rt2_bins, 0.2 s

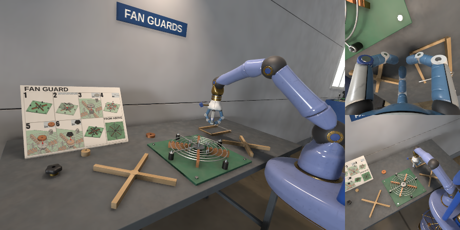R 590 62 92, -2 0 -100, 55 -84 -1, 20, tips 0 -18 133, 15 9 133, -15 9 133. Base. Camera -95 904 395, 77 -59 -25, -58 -81 10

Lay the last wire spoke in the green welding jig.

0 141 93 128 127 129 102 220 128 128 128 128 128 128 128 128 128 128 128 128
